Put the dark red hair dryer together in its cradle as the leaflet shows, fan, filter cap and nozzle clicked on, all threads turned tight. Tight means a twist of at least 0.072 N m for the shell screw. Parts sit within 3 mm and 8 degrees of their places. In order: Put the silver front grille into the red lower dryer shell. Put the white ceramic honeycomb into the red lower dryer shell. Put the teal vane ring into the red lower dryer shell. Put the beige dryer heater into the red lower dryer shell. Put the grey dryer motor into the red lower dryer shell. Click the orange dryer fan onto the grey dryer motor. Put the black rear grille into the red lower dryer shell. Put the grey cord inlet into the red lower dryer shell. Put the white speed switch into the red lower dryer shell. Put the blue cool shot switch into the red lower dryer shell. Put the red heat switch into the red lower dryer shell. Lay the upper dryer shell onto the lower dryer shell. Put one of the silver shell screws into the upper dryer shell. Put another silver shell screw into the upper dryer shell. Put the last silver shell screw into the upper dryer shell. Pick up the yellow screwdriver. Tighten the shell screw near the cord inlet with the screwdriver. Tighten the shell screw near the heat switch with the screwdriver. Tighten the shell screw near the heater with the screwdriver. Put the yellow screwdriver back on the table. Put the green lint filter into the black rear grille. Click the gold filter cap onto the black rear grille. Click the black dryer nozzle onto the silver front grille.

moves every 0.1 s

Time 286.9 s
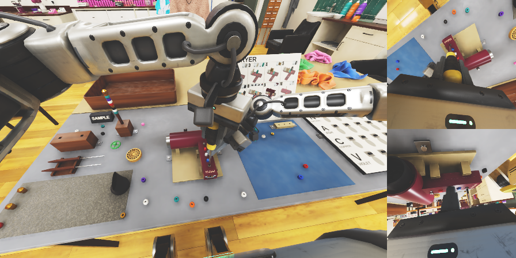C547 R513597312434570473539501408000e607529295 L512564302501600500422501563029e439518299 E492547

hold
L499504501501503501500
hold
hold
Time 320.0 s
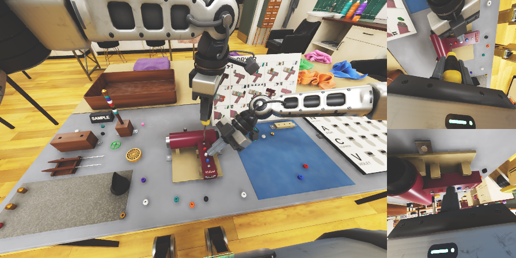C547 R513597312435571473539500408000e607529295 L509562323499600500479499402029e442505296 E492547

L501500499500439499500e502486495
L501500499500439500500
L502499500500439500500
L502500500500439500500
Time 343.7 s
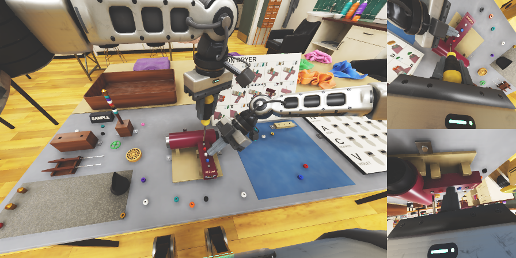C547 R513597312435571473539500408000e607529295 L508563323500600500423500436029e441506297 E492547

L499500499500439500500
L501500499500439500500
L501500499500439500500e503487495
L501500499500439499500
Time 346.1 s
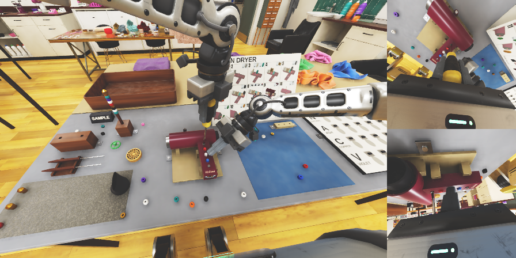C547 R513597312435571473539501408000e607529295 L510565323500600500578500562029e450489288 E492547

L499504500500522500500
L499504500500524500500
L499505499500537500500
L499505499500552500500
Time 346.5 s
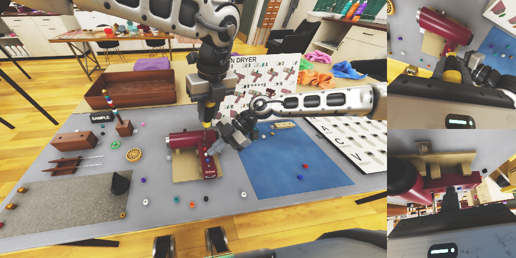C547 R513597312435571473539501408000e607529295 L510565323500600500598500522029e448491290 E492547

L498505499500560500500
L498505500500562500500
L498505500500562500500
L498505500499562500500e494513506
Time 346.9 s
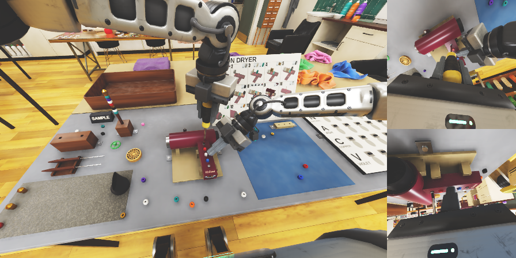C547 R513597312435571473539501408000e607529295 L509565322500600500579500438029e445497293 E492547

L498505501499562500500
L498505501500562500500
L498505501500562500500
L498505501499562500500
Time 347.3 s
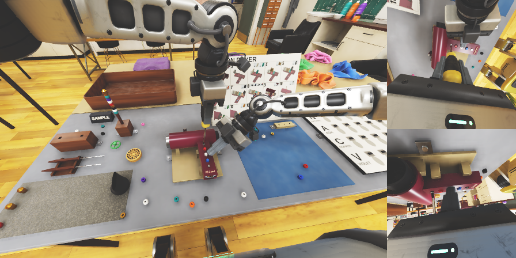C547 R513597312435571473539501408000e607529295 L509565323500600501502501400029e443501295 E492547

L498505502499562500500
L498505502499560500500
L499505502499546500500
L499505501500531500500e499505502
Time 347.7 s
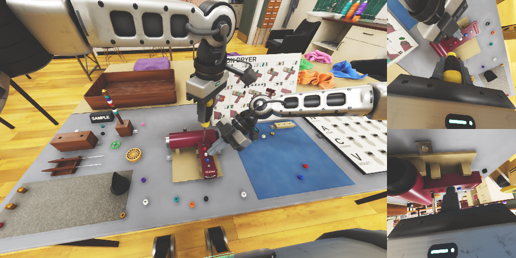C547 R513597312435571473539501408000e607529295 L508565323500600500435500424029e441506297 E492547

L499505501500524500500e500502501
L499505501500522500500
L500505501499522500500
L500505501500522501500
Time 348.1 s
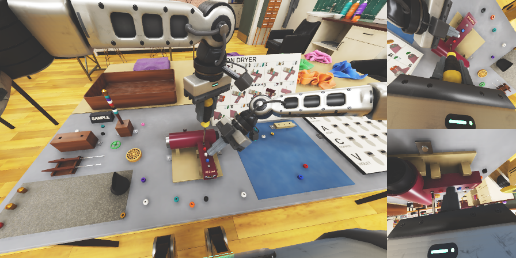C547 R513597312435571473539501408000e607529295 L508565323500600500415500447029e441507297 E492547

L500505501500522501500
L499505501500522500500
L499505501499522500500
L499505501500522500500
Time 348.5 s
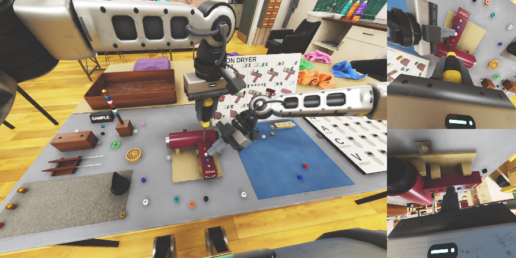C547 R513597312435571473539501408000e607529295 L509565324500600500404500474029e441508297 E492547

L500505501500522500500
L500505501500522500500
L500505501500522501500
L500505501500522501500
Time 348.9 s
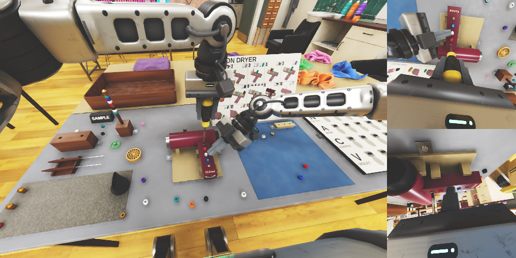C547 R513597312435571473539501408000e607529295 L509565324500600500400500502029e441510298 E492547

L500505501500522500500
L499505501500523500500
L499505501500523500500
L500505501500521500500
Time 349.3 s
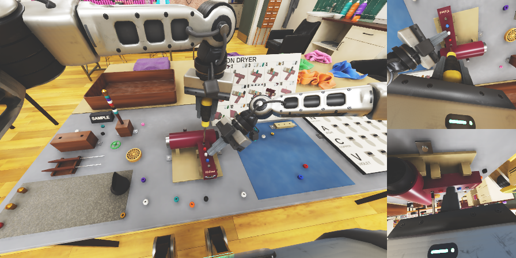C547 R513597312435571473539501408000e607529295 L509565324500600500405500531029e441511298 E492547

L500505501500514501500
hold
L499505500
L499505500500503500500
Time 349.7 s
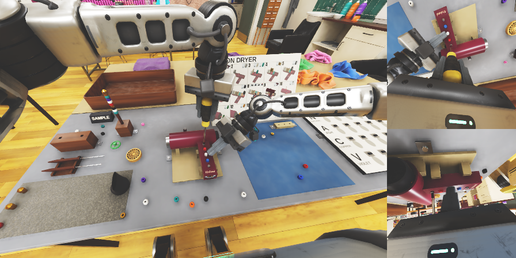C547 R513597312435571473539501408000e607529295 L509565324500600500407500538029e442511298 E492547

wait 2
L499502500
L499499500
L499498500500501500500
L499497500500499500500
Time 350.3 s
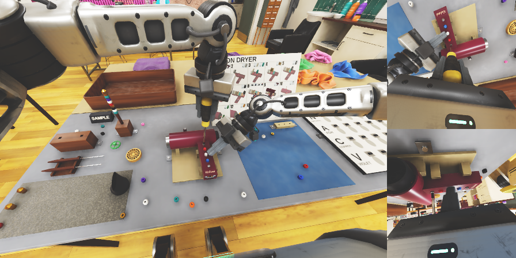C547 R513597312435571473539500408000e607529295 L509565324500600500408500538029e441511298 E492547

L499496501500498501500
L499496501499497501500
L500498500500496500500
L500498500500496499500
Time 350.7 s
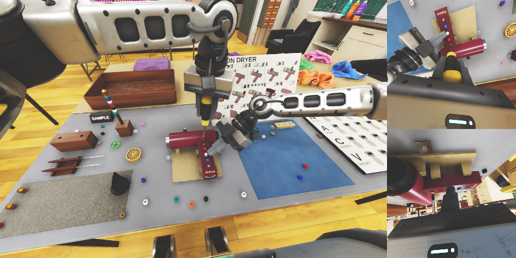C547 R513597312435571473539500408000e607529295 L509563324500600500406500534029e442510298 E492547

L500498500500496500500
L500498500500497500500
L500498500500497500500
L500497501
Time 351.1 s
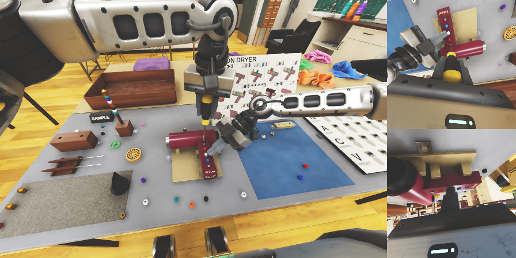C547 R513597312435571473539500408000e607529295 L509563324500600500405500530029e441510298 E492547

L500498501500499500500
L500499500
hold
hold
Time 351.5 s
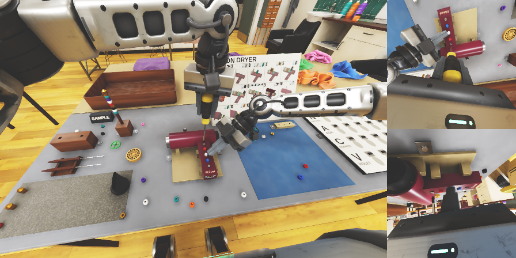C547 R513597312435571473539500408000e607529295 L509562324500600500404500529029e442510298 E492547

L499499500500476500500
L498499499500452500500e499490497
L498499499500442500500
L499499499500441500500
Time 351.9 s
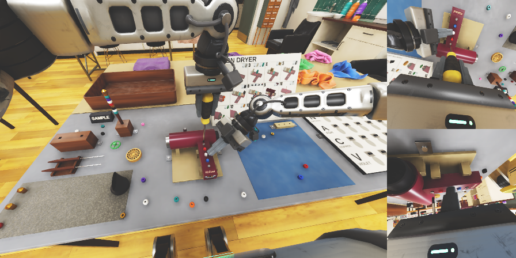C547 R513597312435571473539500408000e607529295 L508562324499600500403500474029e441507297 E492547

L500500499500441499500
L500500498500441499500
L500500498500441500500e501489496
L500500499500441500500
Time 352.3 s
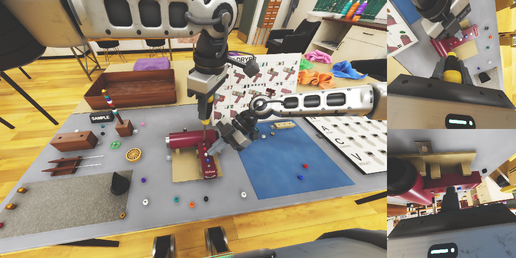C547 R513597312435571473539500408000e607529295 L508562323500600500457500410029e442503295 E492547

L501500499500441500500
L501500499500441500500e504488495
L502499499500441500500
L501500500500441500500
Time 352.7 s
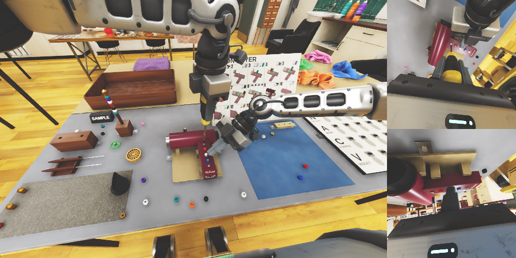C547 R513597312435571473539500408000e607529295 L509562322500600500541500409029e443498293 E492547

L501500500500441500500e506486493
L501500500500441500500
L502500501500441500500
L502500502500441500500
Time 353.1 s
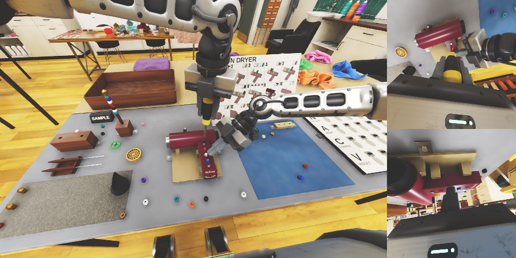C547 R513597312435571473539500408000e607529295 L509562322500600500596500472029e446493291 E492547

L501499502500441500500
L500500501500441500500
L500500501500441500500e510485489
L500500502500441500500
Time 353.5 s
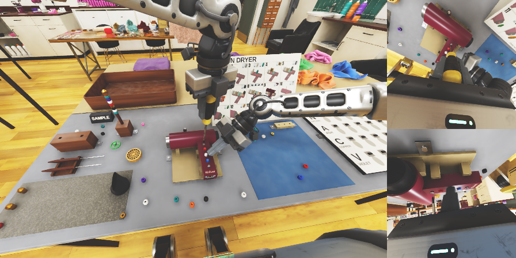C547 R513597312435571473539500408000e607529295 L510562323500600500583500556029e450487287 E492547

L500499502500441500500
L499500502500445500500
L500500501500465500500
hold
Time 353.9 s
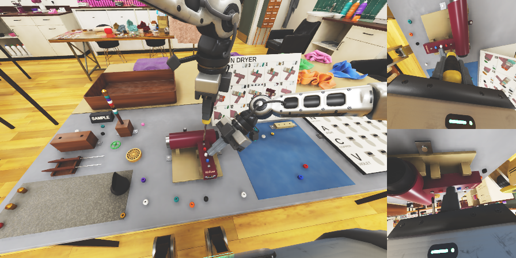C547 R513597312435571473539500408000e607529295 L510562323500600500525500597029e454483284 E492547

hold
hold
L499492502500497500500
L496486505500493500500
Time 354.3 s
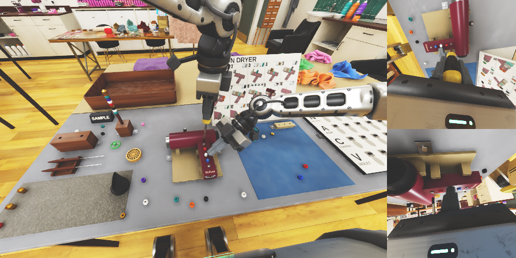C547 R513597312435571473539500408000e607529295 L510561324500600500522500598029e454483283 E492547

L486488514500491500500
L476495524500491500500
L471499530500492500500
L471500531500492500500
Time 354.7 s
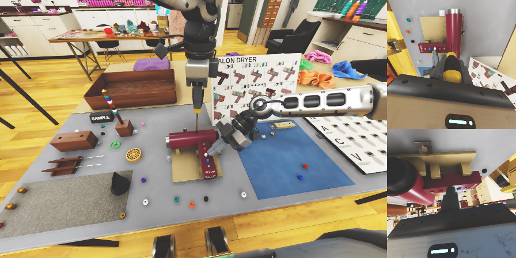C547 R513597312435571473539500408000e607529295 L501557332500600500509500600029e450484285 E492547

L472502529500492500500e485514511
L476505525500491500500e487515511
L485509515500491500500
L494512506501492501500
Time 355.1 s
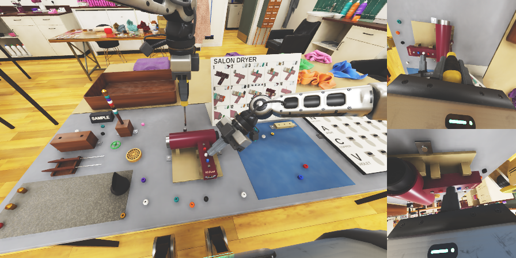C547 R513597312435571473539500408000e607529295 L492560342501600500496500600029e446489289 E492547

L499508501
L500503500500499500500
hold
hold
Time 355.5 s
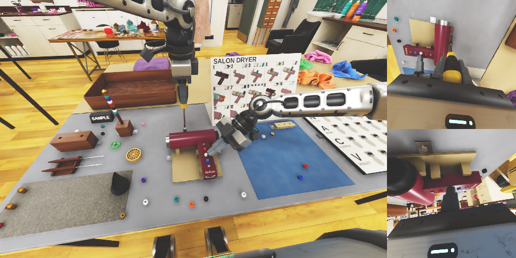C547 R513597312435571473539500408000e607529295 L491562343500600500492500600029e446490289 E492547

L501502500500501500500
L500504501500502500500
L500507500500501500500
L500509500500502500500
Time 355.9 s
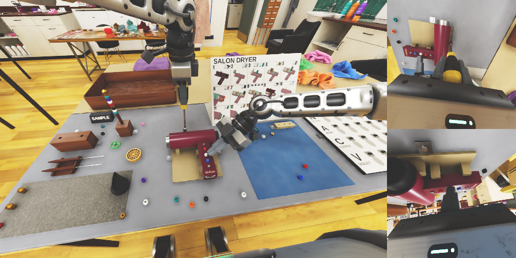C547 R513597312435571473539500408000e607529295 L491563343500600500494500600029e446490289 E492547

L500507500500523500500
L500504499500546500500
L500504499500558500500
L500504498500561500500
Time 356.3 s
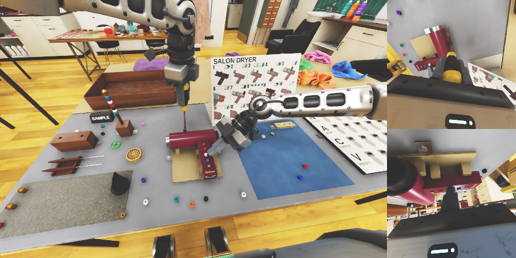C547 R513597312435571473539500408000e607529295 L492564342500600500546500589029e443493291 E492547

L499504498500561500500
L498504499499561500500
L498504499499561500500
L498504499499561500500
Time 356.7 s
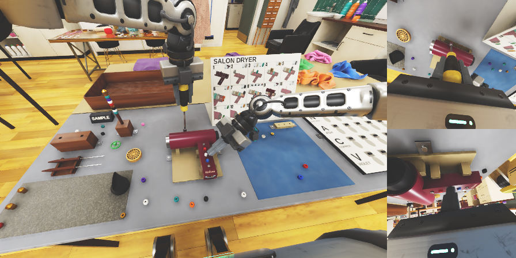C547 R513597312435571473539500408000e607529295 L491564341500600500598500520029e439498293 E492547

L497504499500562500500e493508503
L497504500500562500500
L497504500499561500500
L497504501499561500500
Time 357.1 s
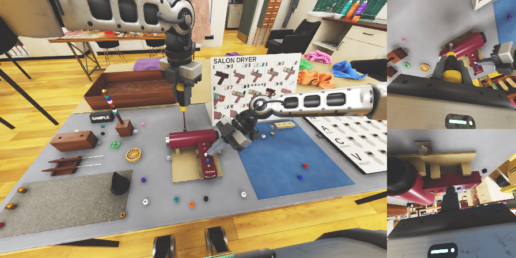C547 R513597312435571473539500408000e607529295 L490564341500600500577500436029e436501294 E492547

L497504501500561500500
L498504502500561500500
L498504502500561501500
L498504503500561501500e500507503
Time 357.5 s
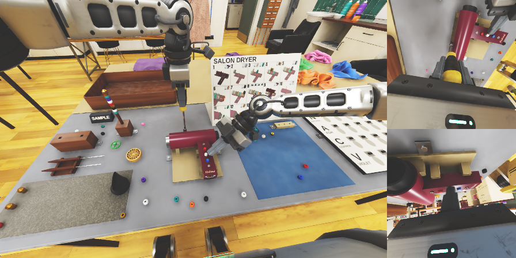C547 R513597312435571473539500408000e607529295 L490564342500600500500500400029e434505296 E492547

L499504503500562500500
L499504503500562500500
R499503500 L500504503500561501500
L500504503500561501500
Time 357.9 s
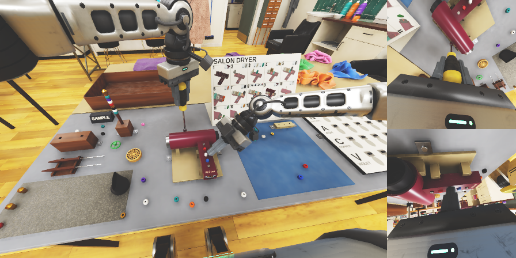C547 R513597312435571473539500408000e607529295 L490564343500600500422500438029e434509297 E492547

L500504502500561500500
L500504502500557500500
L500504502500537500500
hold
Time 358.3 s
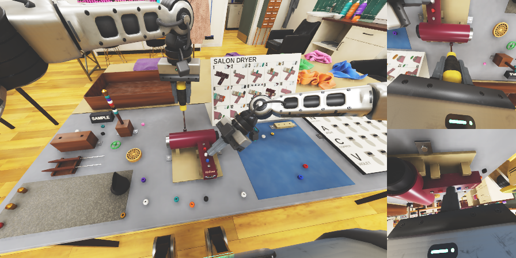C547 R513597312435571473539500408000e607529295 L490564343500600500400500507029e434511298 E492547

hold
hold
L500498501500502501500
L500493501500499501500
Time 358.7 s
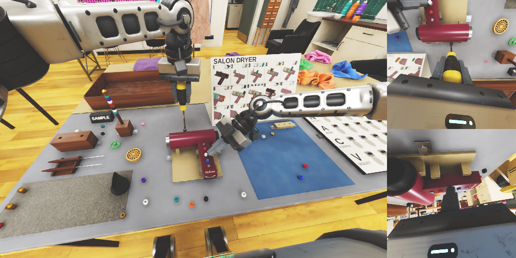C547 R513597312435571473539500408000e607529295 L490564343500600500401500510029e434511297 E492547

L499492500501477500500e499490497
L499496499501454500500e499490497
L498500499500442500500e500492498
L499500498499439500500
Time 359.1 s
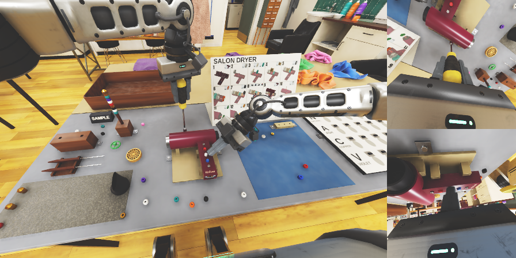C547 R513597312435571473539500408000e607529295 L490562343499600500415499447029e434508296 E492547

L499500498500439499500
L500500498500439500500
L499500498500439500500
L501500499500439500500e502489496
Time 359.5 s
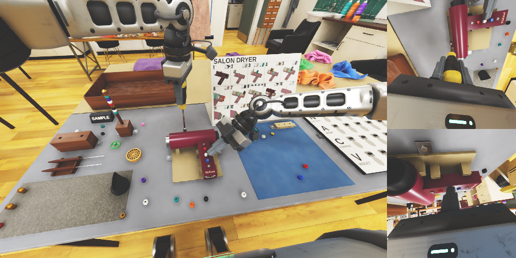C547 R513597312435571473539500408000e607529295 L490562342500600500489500401029e434505296 E492547

L501500499500439500500
L501500499500439500500
L501500499500439500500
L502500499500440500500
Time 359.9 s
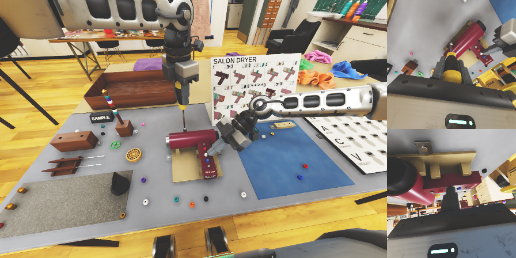C547 R513597312435571473539500408000e607529295 L490562341500600500570500429029e436501294 E492547

L502500500500440500500
L502500500500439500500e507488495
L502500501500439500500
L502499501500439500500
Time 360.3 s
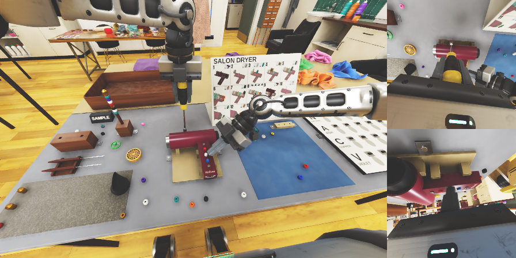C547 R513597312435571473539500408000e607529295 L491562341500600500600500510029e439497293 E492547

L501500502500439500500
L501500502500439500500
L501500502500439500500
L500500503500439500500
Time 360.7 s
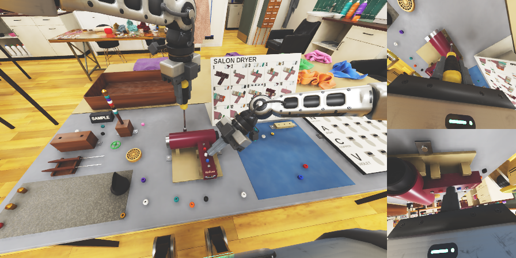C547 R513597312435571473539500408000e607529295 L491562342500600500554500584029e442493291 E492547

L500501503500439500500e512490494
L499503502500443500500
L500507501500464500500
L500510500500491500500e497506504
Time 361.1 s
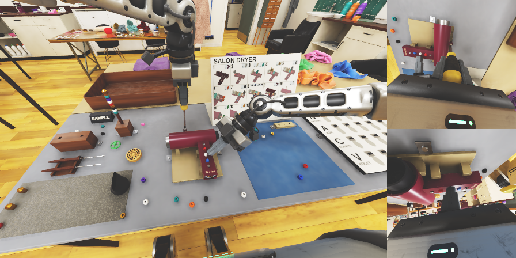C547 R513597312435571473539500408000e607529295 L491564343500600500492500600029e446490289 E492547

L500507499500523500500e490512507
L500506499500547500500e488513507
L500505499499559500500e489512506
L499505499499562500500e490512506
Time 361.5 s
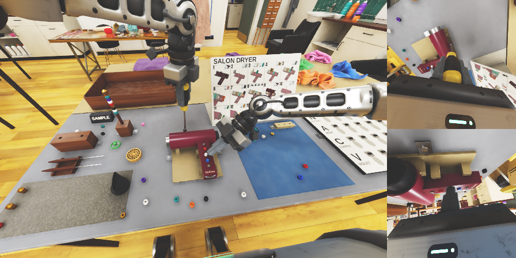C547 R513597312435571473539500408000e607529295 L492564342500600500555500583029e442495292 E492547

L499505498500562500500e489511505
L498505498500562500500e490510504
L498505499499562500500
L497505500499562500500
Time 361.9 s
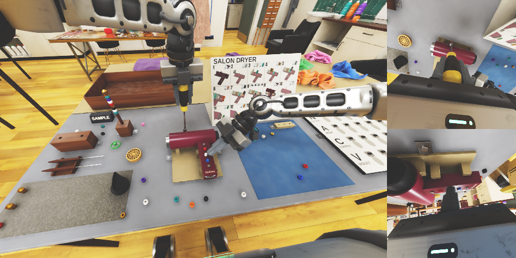C547 R513597312435571473539500408000e607529295 L491564341500600500600500510029e439498293 E492547

L497505500499562500500
L497505500500561500500
L497505500500561500500
L497505501500562500500
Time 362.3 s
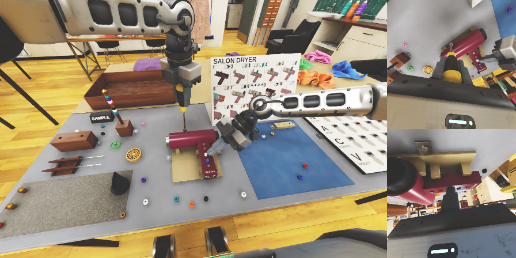C547 R513597312435571473539500408000e607529295 L490564341500600500571500429029e435503295 E492547

L497505502499562500500
L498505502499562500500e499508503
L498505502500562500500
L498505502500562500500
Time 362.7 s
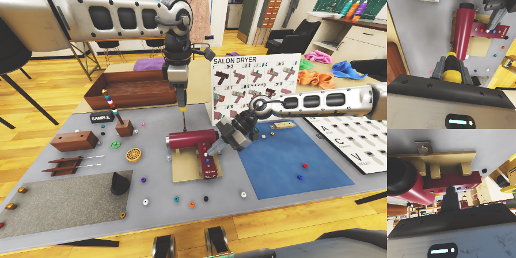C547 R513597312435571473539500408000e607529295 L490564342500600500489500401029e434506296 E492547

L499505502500562500500
L499505503500562501500
L500505503500562501500
L500505503500561500500
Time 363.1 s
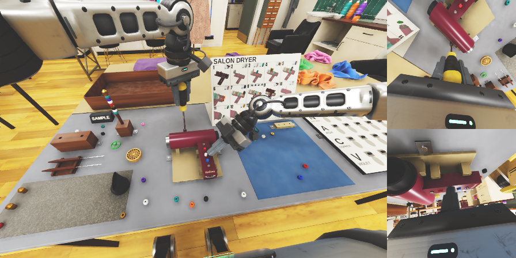C547 R513597312435571473539500408000e607529295 L490564343500600500416500446029e434510297 E492547

L500505502500561500500
L500505502500558500500
L500505502500537500500
L500505502500515500500
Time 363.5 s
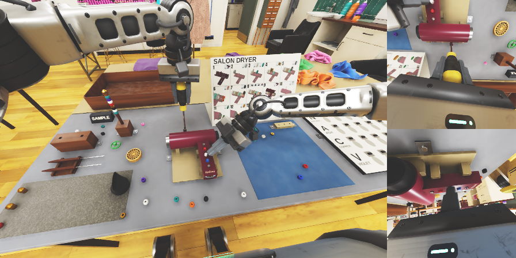C547 R513597312435571473539500408000e607529295 L490564343500600500400500507029e434512298 E492547

hold
hold
L499498501500502500500
L499493501500499500500
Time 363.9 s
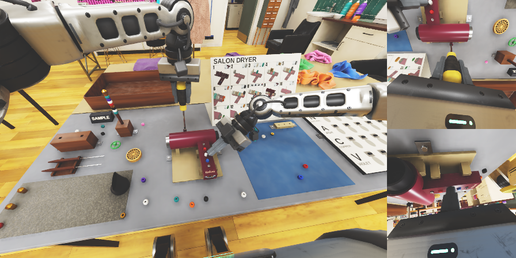C547 R513597312435571473539500408000e607529295 L490564343500600500400500510029e434512297 E492547

L499493500500478500500e501491498
L499496499500454500500
L498499499500442500500
L498500499500439500500
